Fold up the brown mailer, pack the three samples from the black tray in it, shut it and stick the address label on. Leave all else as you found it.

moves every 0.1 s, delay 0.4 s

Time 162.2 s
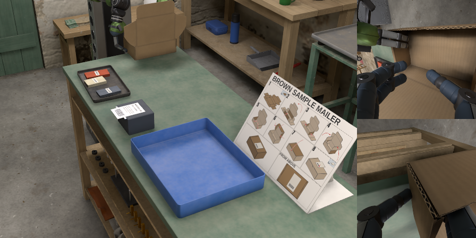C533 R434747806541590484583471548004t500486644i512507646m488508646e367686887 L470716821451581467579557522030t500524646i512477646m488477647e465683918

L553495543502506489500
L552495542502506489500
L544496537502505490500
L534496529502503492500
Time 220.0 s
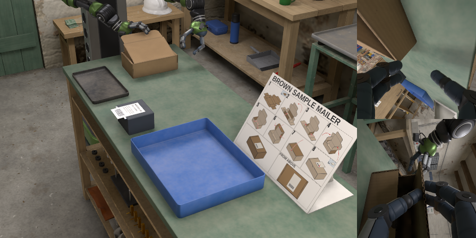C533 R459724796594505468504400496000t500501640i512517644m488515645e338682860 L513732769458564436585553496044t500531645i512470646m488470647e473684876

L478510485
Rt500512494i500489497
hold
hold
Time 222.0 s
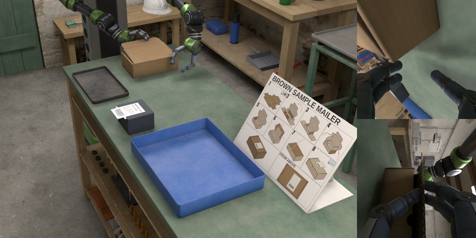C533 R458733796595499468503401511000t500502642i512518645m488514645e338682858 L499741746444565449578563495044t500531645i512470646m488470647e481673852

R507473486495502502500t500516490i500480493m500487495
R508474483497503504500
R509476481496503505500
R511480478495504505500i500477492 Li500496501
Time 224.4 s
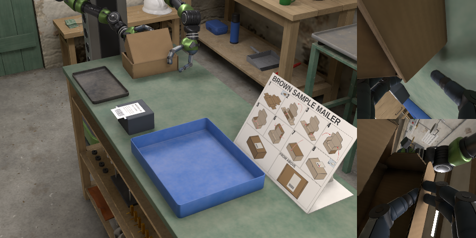C533 R466719780590487458512415552000t500500643i512518645m488517645e346684852 L497742747444565448577563496046t500531645i512466647m488470647e479674853

R498495508 Li500503500
Li500503500
Li500504499
Li500504499
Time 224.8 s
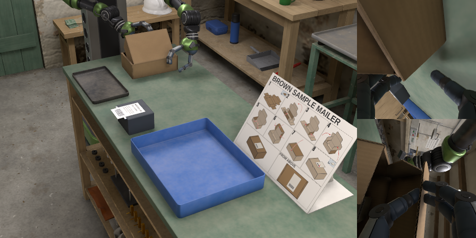C533 R463716785593498464508404527000t500501642i512517645m488516645e342683857 L497742747444565449577563495047t500531645i512464647m488470647e479674854

Rt500515491i500488497m500485495 Li500504499
Rt500506496i500495498m500494498 Li500504500
Rt500499500i500501500m500501500 Li500504500
Rt500498500i500502500m500502500
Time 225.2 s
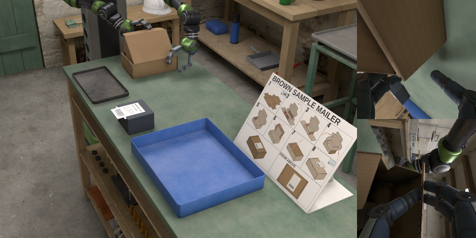C533 R463715787594500467507402518000t500501641i512517645m488515645e342683858 L496742747444565449577563495046t500531645i512466647m488470647e479674854

Rt500497500i500503500m500503500 Li500503500
Rt500496500i500504500m500504500
Rt500480502i500511500m500512500
Rt500474503i500517501m500517501
Rt500475503i500513501m500512501
Rt500484502i500506501m500505501
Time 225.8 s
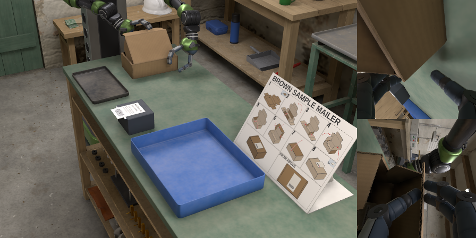C533 R463715787594500467507402518002t500499642i512520645m488518645e342683858 L496742747444565449577563495044t500531645i512470647m488470647e479674854

Ri500499501m500499501
Ri500496500m500498500
Li500500499
Rt500499500
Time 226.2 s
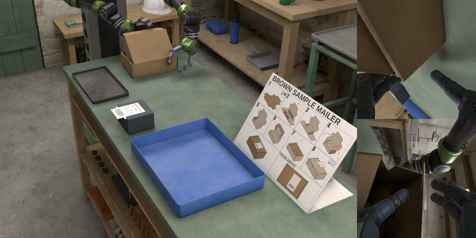C533 R463715787594500467507402518039t500476645i512533646m488532646e342683858 L497742747444565449577563495044t500531645i512471647m488470647e479674854

R499500502i500499500
R488500506
R475498511 Li500499501
R474490518505503503500
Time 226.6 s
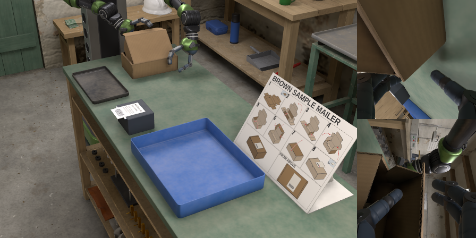C533 R463715787594500467507402518045t500469646i512531646m488531647e342683858 L496742747444565449577563495044t500531645i512471646m488470647e479674854

R482480523510506507500
R500471519515509512500
R515467510517511514500
R526468497517511514500 Li500499500
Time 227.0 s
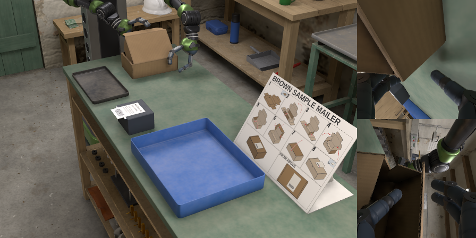C533 R458715789594501467507402518045t500468646i512531646m488531646e340682860 L497742747444565449577563495044t500531645i512470646m488470647e479674854

R531471487516510513500
R529477483513508511500
R523482485510506508500 Li500499500
R515489490506504505500
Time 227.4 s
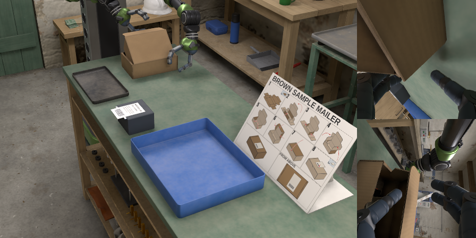C533 R458707794589519459521402500045t500468646i512531646m488531646e335681859 L496742748444565449578563495044t500531645i512470647m488470647e479674854

R507494495
hold
hold
hold
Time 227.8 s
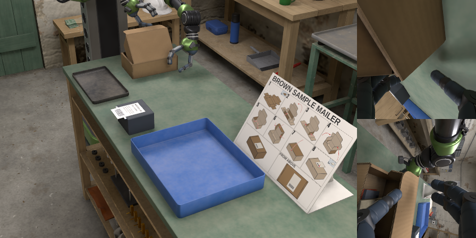C533 R467700789582536455532407484045t500468646i512531646m488531646e351686849 L497742747444565449577563495044t500531645i512469647m488470647e479674854

R505485489 L498499498500501500500
R510473480 L497499495
R509480481
R505499490 L499500497500501500500
R500520501501500502500
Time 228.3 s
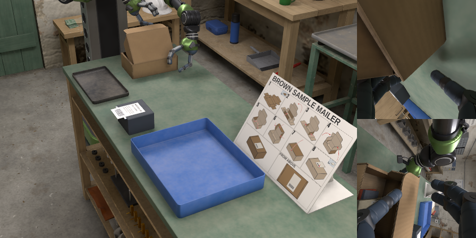C533 R468699788581537455533407482045t500468646i512531646m488531646e355686847 L496742747444565449577563495044t500531645i512469647m488470647e479675854

R497530507502500503500
R497537508504500506500
R499540504505500509500
R504534498507500512500
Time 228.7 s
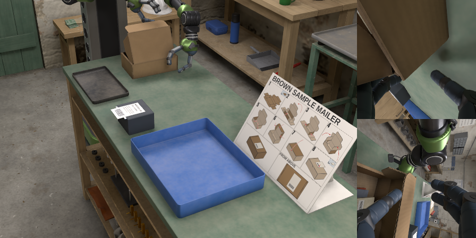C533 R471694782581537455533407482045t500468646i512531646m488531646e361686844 L496742746443565449577563495044t500531645i512469647m488470647e479674852

R507527493509500516500
R509520490511500519500
R510517489511500520500
R509514491511500519500
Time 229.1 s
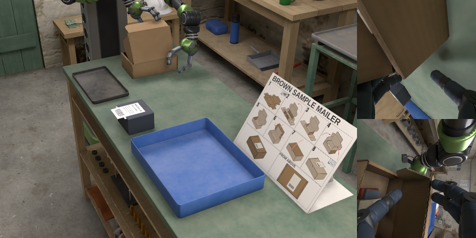C533 R470705784579544456538410479046t500468646i512531646m488531646e360686845 L496742746443565450577563494044t500531645i512469647m488470647e479673852

R507513494509500516500
R503512497507500511500m500498501
R500513500504500507500 Li500501500
R498513504502500503500m500499501
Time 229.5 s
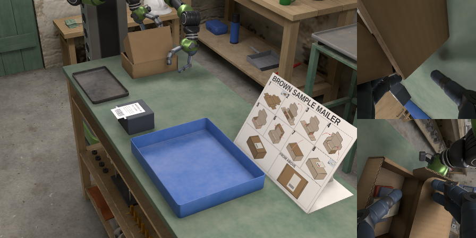C533 R473714781569562462554421470046t500468646i512531647m488532646e371686839 L496742746443565450577563494044t500531645i512469647m488470647e480673852

R497513506500500500500 Li500501500
R496512507499500498500
R495511508498502496500 L499499501
R495510510498513496500m500502500
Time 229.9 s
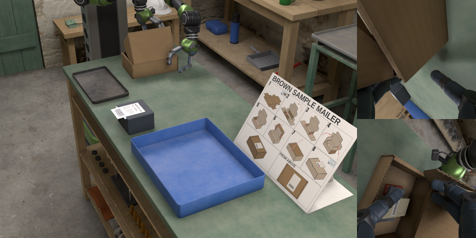C533 R474718780559574467565433464045t500468646i512531647m488530646e380684834 L496742746443565450577563494045t500531645i512469647m488470647e479673852

R495509512498525497500
R499509514499534499500
R502509513500536500500m500502500
R503511512501531500500
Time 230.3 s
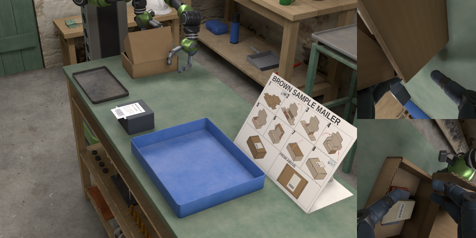C533 R473723782559573467564432464045t500468646i512531647m488529647e377685835 L496742746443565450577563494044t500531645i512470647m488470647e479673852

R502513510501523500500m500501500
R499515508500514500500
R498515506
R497516505500502500500
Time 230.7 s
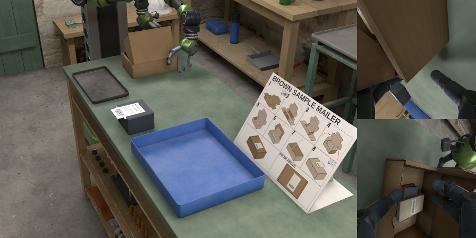C533 R473726785547571448548430447045t500468646i512531647m488531647e376685838 L496742746443565450577563494044t500531645i512470647m488470647e480673852

R497516504 Li500499500
R498516503
R499514502
R499510502
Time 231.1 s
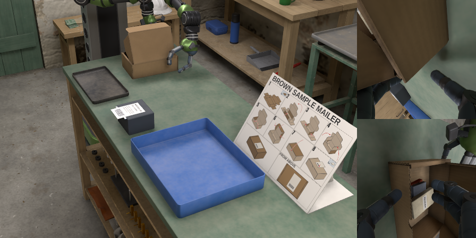C533 R473731788535572439536430438046t500468646i512531647m488531647e378685838 L496742746443565450577563494044t500531645i512470647m488470647e479673852

R499504501
R499497501
R499491501
R499484501
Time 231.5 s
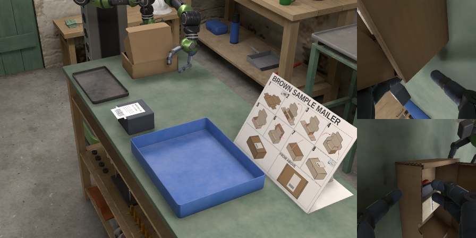C533 R472736789535572440536430438046t500468646i512531647m488531647e377685839 L496742746443565450577563494044t500531645i512469647m488470647e479673852

R499480500
R499484500
hold
R499496501
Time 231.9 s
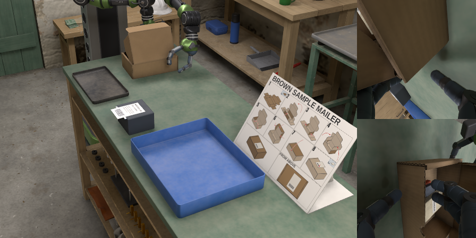C533 R472736789535572440536430438046t500468646i512531647m488531647e377685839 L496742746443565450577563494044t500531645i512469647m488470647e479673852

hold
hold
Li500500499
R493497505499499499500 L499491499502500500500t500495500i500505500m500505500
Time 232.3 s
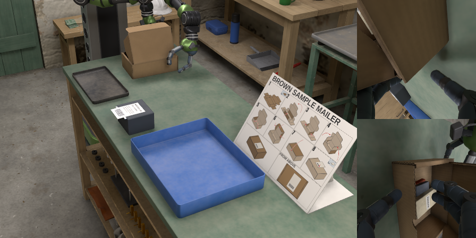C533 R472731789535572440536430438046t500468646i512531647m488531647e377685839 L496742746443565450577563494044t500531645i512469647m488470647e479673852

R483492513496496497500 L500478497505502501500
R472485518493493495500 L500464494508503502500m500505500
R467478517491490493500 L499457493510503503500t500495500i500505500m500505500
R467472511491489492500 L495455495511503503500t500495500i500505500m500505500
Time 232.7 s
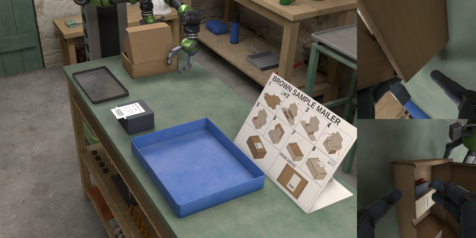C533 R472731789535572440536430438046t500468646i512531647m488531647e377685839 L496742746443565450577563494044t500531645i512470646m488470647e479673852

R470467503491489492500 L489456498511503503500i500505500m500505500
R473464497490489492500 L483459504511503502500t500495500i500505500m500505500
R475463493490489492500 L477463508509503502500t500495500i500505500m500505500
R475463492490489492500 L473466512508503502500i500505500m500505500
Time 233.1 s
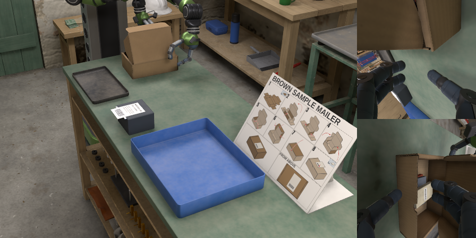C533 R464726794544565438536424446046t500468646i512531647m488531647e366686842 L496731744440568457576565498032t500525645i512475647m488476647e481671848

R475462492490490492500 L471468514508503503500t500495500i500505500m500505500
R477466493490491493500 L470468515508503502500t500496500i500505500m500505500
R482471494492492494500 L471468515508502502500t500496500i500505500m500505500
R488480496494494496500 L475475515506502502500t500495500i500505500m500505500
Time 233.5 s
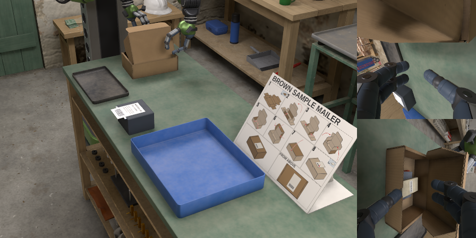C533 R456714792558554438535416459046t500468646i512531647m488531647e351686847 L490718745437571467574567504021t500519645i512481647m488482647e481668844

R493489498 L482487516i500505500m500505500
L488499517502500501500t500496500i500505500m500505500
L491504517501499500500t500495500i500505500m500505500
L492505517501497499500i500505500m500506500
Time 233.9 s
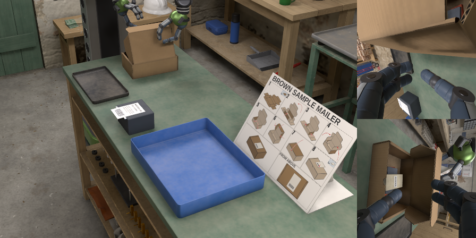C533 R449703790568543440532410471046t500468646i512531647m488531647e341683853 L481708750435572475573568508011t500515645i512486647m488487647e477669844

L492506518501496499500t500495500i500505500
L492507518502495499500t500498499i500503499m500503499
L492510519502495498500t500489495i500509496m500509496
L491511519502495498500t500481489i500516492m500516492
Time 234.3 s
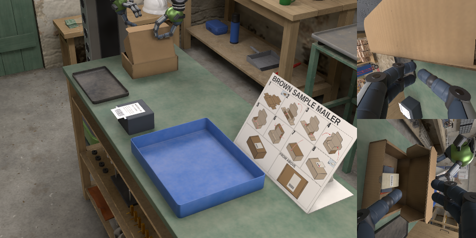C533 R448701789570541441531409474046t500468646i512531647m488531647e339683855 L476707755435572477572569510000t500510645i512492647m488492647e475671847

L491513520502494498500t500476485i500521489m500520489
R500500499 L492514518502494498500t500483490i500515493m500515492
R501503496500499499500 L493513516502495498500t500491495i500509496m500509495
R501506491499498499500 L494512513502496498500t500498499i500503499m500503498
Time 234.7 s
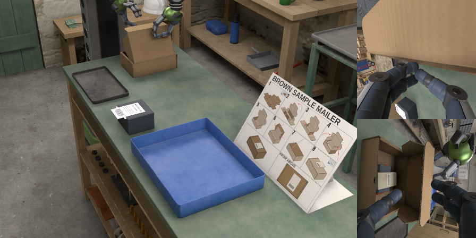C533 R448701789569541441531409474046t500468646i512531647m488531647e339683855 L474709760437573474573567515000t500505644i512496646m488497646e473675852

R502511485499497498500 L495509509502497499500t500504502i500498501m500498501
R502513482498497498500 L496507506
R503514481498497498500
R502511485 Lt500501500
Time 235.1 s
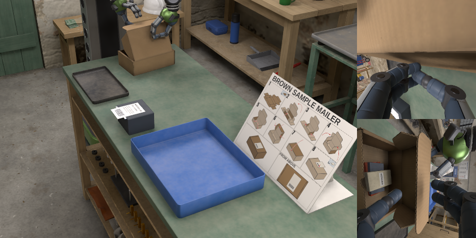C533 R448702788570540441531409474046t500468646i512531647m488531647e339683855 L472713766441575472573565521000t500502642i512498645m488499645e470678858

L499501502
R500502497
hold
hold
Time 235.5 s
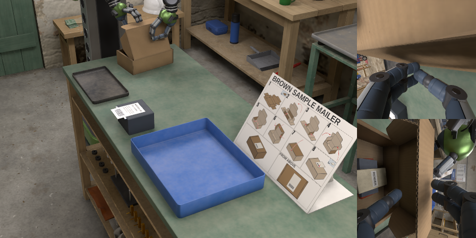C533 R449706782573538443530407477046t500468646i512531647m488531647e342683856 L471715767442576472573564524000t500504644i512496646m488497646e469679861

hold
hold
hold
R500499502500499500500
hold
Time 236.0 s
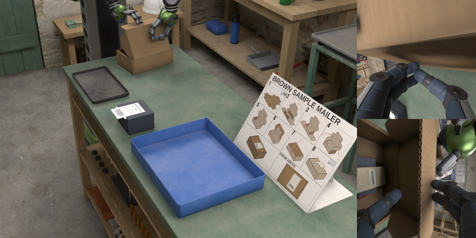C533 R449707781573538443530407477046t500468646i512531647m488531647e343683856 L471715767442576472573564524000t500505643i512496646m488497646e469679861

hold
R500500501
Li500501500
hold
R500499501500501500500 L499500502
R502496497501506500500 L501497503499498501500
R505493492501511501500 L502494505497497502500
R508493488502516502500 L503491506496496503500
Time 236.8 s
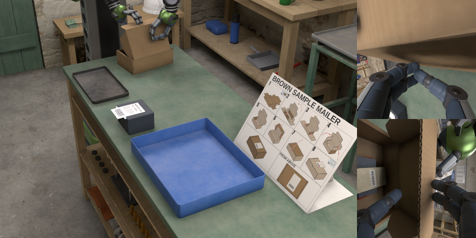C533 R449707781574538444530407477046t500468646i512531647m488531647e343683857 L471715767442576472573564524000t500505643i512496646m488497646e469679861

R509496487502518502500 L504490506496497503500
R506501490501514502500 L504491505497497502500
R503504495 L503493505498498502500
R498506502 L499497506499498501500
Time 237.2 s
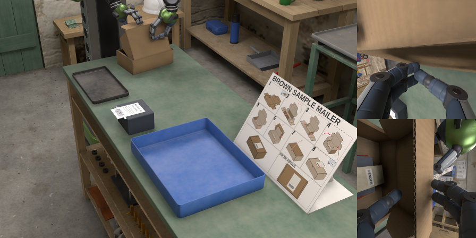C533 R450706779569539439529408474046t500468646i512531647m488531647e344684855 L471714768441575469571566524000t500505643i512497646m488497646e469680862

R495506507501501500500 L496500508500497500500
R493506509m500499500 L494501509
R493507510501500501500 L493501509501497499500
R493507510 L493501509501497499500
